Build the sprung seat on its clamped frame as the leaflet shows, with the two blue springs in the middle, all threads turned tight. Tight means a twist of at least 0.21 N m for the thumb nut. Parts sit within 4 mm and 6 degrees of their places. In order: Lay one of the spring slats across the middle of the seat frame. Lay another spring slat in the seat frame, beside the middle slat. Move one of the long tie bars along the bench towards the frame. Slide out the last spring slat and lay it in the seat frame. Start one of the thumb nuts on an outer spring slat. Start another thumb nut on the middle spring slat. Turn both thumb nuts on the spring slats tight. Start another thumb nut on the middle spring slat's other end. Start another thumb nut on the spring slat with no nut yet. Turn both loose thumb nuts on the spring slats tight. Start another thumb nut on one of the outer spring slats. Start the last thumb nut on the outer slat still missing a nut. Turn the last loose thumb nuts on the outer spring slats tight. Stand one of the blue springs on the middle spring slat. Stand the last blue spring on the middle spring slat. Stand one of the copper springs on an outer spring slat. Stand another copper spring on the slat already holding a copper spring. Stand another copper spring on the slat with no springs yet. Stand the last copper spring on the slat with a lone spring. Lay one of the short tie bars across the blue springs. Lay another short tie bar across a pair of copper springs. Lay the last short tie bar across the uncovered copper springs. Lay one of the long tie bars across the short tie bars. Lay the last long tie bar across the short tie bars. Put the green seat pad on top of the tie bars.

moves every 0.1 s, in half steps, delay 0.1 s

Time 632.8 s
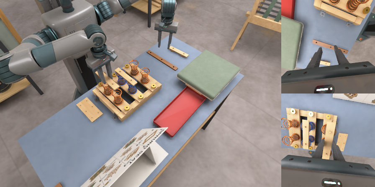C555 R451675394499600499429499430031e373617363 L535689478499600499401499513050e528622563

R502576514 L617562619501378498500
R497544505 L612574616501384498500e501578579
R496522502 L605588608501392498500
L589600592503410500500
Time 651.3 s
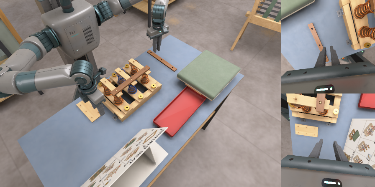C555 R443680352500600500571500429044e359628355 L519695474500600500413500450017e529625559

R495498497 L519522518500488500500
L538550536500478500500
L553576550500470500500
L554604552500470500500
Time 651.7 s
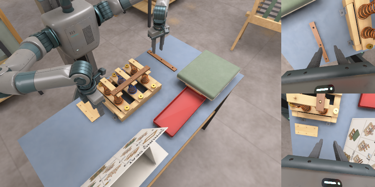C555 R443680351500600500571500429044e359628355 L522700477500600500417500444048e530629563

L547618545498474499500e508562537
L528618530e508550520
L513602516500490497500
L503576507
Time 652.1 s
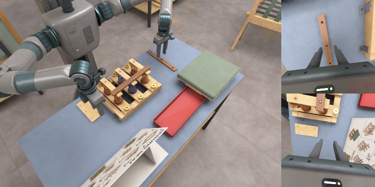C555 R443680351500600500571500429044e359628355 L529718484500600500425500433048e531638568

L499552502
L499530502500500500500
L499512502500500500469
hold
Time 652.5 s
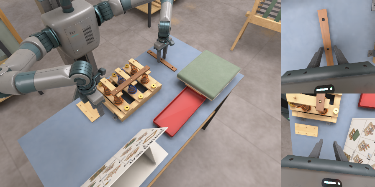C555 R443680351500600500571500429044e359628355 L530727484500600500426500432045e532641567

hold
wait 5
L498496499
L498484499
L497466498500502500500
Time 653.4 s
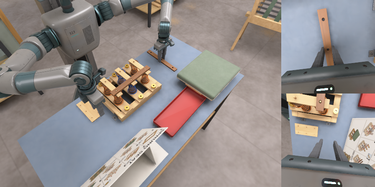C555 R443680351500600500571500429044e359628355 L530727484500600500426500432029e532641567

L493432495500504500500
L487400491500508500500
L472372478500516500500e491442481
L455358463500528500500e489428463
